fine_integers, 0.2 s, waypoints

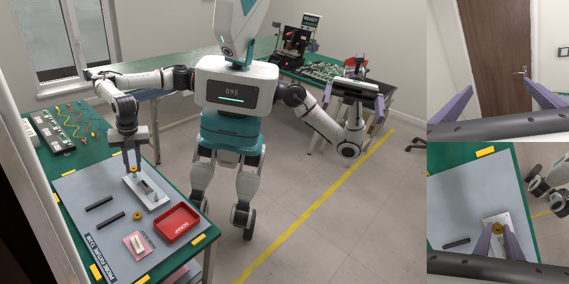R 433 -293 75, 0 0 -100, -50 87 0, 27. L 371 363 405, 98 -20 -7, -19 -98 2, 128. Base. Camera 1069 112 716, -80 -15 -58, -23 97 7
43255,-29340,7465,-8093,30333,-54,2685,37098,36282,40524,21886,-1976,20362,12800,0,0,0

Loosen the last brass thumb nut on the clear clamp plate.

43256,-29335,7463,-8086,30336,-52,3686,37098,36283,40522,21886,-1974,20362,12800,0,-3,0
